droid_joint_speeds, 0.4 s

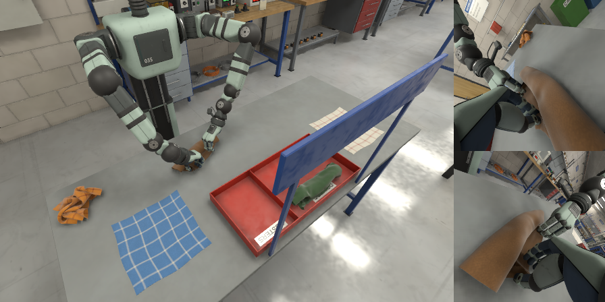R joints 96 8 19 74 -18 -34 -101, 475 -64 13, 0 0 -100, -29 96 0, 27, tips 13 20 105, 18 59 105, 4 59 105, -10 58 102. L joints 98 23 30 105 -9 9 -94, 429 48 23, 8 -6 -100, -30 95 -8, 0, tips 12 -32 105, 18 -42 105, 4 -42 105, -11 -38 102. Torso joints 839. Base. Camera 1086 -309 770, -57 40 -72, 58 82 -1

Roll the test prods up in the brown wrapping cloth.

[0.00, 0.00, 0.00, -0.01, 0.00, 0.00, 0.00, 0.84, 0.000, 0.012, 0.000, 0.000, -0.012, 0.001, 0.000, -0.014, 0.000, 0.000, -0.015, 0.000, 0.00, 0.00, 0.00, 0.00, 0.00, 0.00, 0.00, 1.00, 0.000, 0.000, 0.000, 0.000, 0.000, 0.000, 0.000, 0.000, 0.000, 0.000, 0.000, 0.000, 0.000, 0.000, 0.000, 0.000]
